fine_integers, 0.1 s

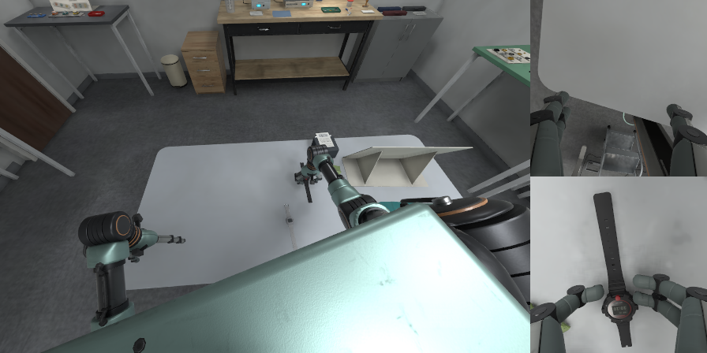R 492 -393 21, 0 0 -100, 37 93 0, 34, tips 0 -26 129, 12 25 131, -12 25 131. L 353 276 183, 0 0 -100, 0 -100 0, 126, tips 0 75 145, 12 -74 147, -12 -74 147. Base. Head -20 57. Camera 119 -24 824, 51 -18 -84, -34 -94 0
49249,-39266,2052,5835,30854,8,3357,0,-2602,12909,1151,2462,13063,-1152,2470,13060,35325,27564,18345,31411,0,-35,12610,0,7515,14544,1152,-7409,14653,-1152,-7409,14653,0,0,0,-3494,10005

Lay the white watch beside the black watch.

49242,-39254,5544,5835,30860,22,3393,0,-2593,12911,1152,2536,13050,-1152,2541,13045,35298,27550,18359,31405,0,-27,12610,0,7515,14544,1151,-7410,14652,-1152,-7410,14652,2,-10,0,-3498,10005
